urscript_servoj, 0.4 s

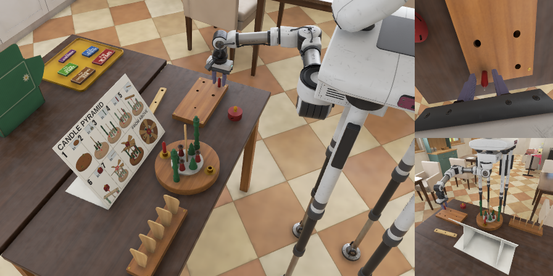R joints 79 93 -98 96 -87 81 -73, 694 -272 55, 0 1 -100, 100 1 0, 36. Torso joints 598. Base. Camera 185 992 1146, 28 -62 -73, -91 -41 0
servoj([1.3745, 1.6222, -1.7177, 1.6842, -1.5261, 1.4213, -1.2809])
rq_move(172)
set_torso([0.598])
set_base([0.000, 0.000, 0.0000])

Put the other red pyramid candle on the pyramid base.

servoj([1.3745, 1.6223, -1.7196, 1.6765, -1.5284, 1.4197, -1.2874])
set_base([0.000, 0.000, -0.0001])
